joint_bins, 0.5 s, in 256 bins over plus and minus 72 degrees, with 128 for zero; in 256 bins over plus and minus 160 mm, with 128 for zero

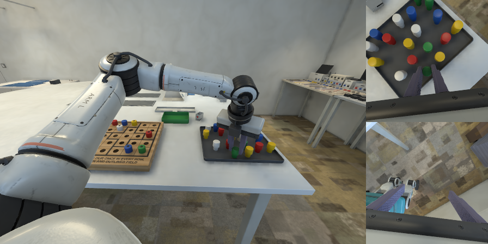R joints 2 139 25 95 -36 104 -158, 328 -339 275, 0 0 -100, 0 -100 0, 128. L joints 120 37 -117 94 -85 71 62, 571 209 43, 34 5 -94, 14 -99 0, 26. Torso joints 378. Base. Head 45 28. Camera 135 64 375, 63 62 -46, 70 -71 0

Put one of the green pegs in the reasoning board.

128 128 128 128 128 128 128 255 134 130 132 125 133 136 122 34 128 128 128 128 128 128
